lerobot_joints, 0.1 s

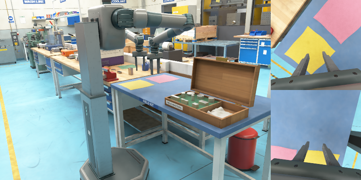R joints 86 15 -117 116 73 -67 16, 439 -16 140, -1 0 -100, -100 -1 1, 55. L joints 77 44 -108 129 -115 75 -40, 424 195 140, 0 -1 -100, 78 -63 0, 55. Torso joints 918. Base. Camera -630 -1523 566, 48 83 -30, 86 -51 -5
{"right_j1.pos": 86.0, "right_j2.pos": 14.7, "right_j3.pos": -116.8, "right_j4.pos": 116.4, "right_j5.pos": 73.4, "right_j6.pos": -67.2, "right_j7.pos": 15.5, "right_grip.pos": 43, "left_j1.pos": 76.7, "left_j2.pos": 44.5, "left_j3.pos": -108.1, "left_j4.pos": 129.0, "left_j5.pos": -115.4, "left_j6.pos": 75.2, "left_j7.pos": -39.6, "left_grip.pos": 43, "t1.pos": 918.1, "forward.pos": 0.0, "left.pos": 0.0, "turn_left.pos": 0.0}

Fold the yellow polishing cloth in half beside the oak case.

{"right_j1.pos": 84.0, "right_j2.pos": 9.8, "right_j3.pos": -116.4, "right_j4.pos": 114.4, "right_j5.pos": 72.0, "right_j6.pos": -67.8, "right_j7.pos": 18.9, "right_grip.pos": 43, "left_j1.pos": 74.1, "left_j2.pos": 50.1, "left_j3.pos": -107.8, "left_j4.pos": 130.4, "left_j5.pos": -118.5, "left_j6.pos": 74.8, "left_j7.pos": -31.2, "left_grip.pos": 43, "t1.pos": 917.9, "forward.pos": 0.0, "left.pos": 0.0, "turn_left.pos": 0.0}
